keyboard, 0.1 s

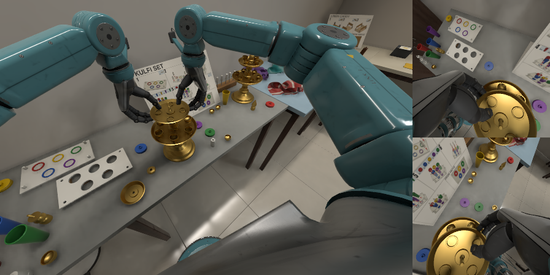R -77 291 405, -58 77 -26, 71 63 31, 34, tips 15 27 124, 24 76 125, 6 76 125. L -176 291 361, 58 77 26, 71 -63 31, 31, tips 15 -24 124, 23 -70 126, 6 -70 126. Base. Head -24 50. Camera 530, 0 76 65, 100 0 0

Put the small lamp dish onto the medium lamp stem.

R> d6 r8 w2 x1 index 0 -2 1 middle 0 -1 1 L> a6 r7 s3 x2
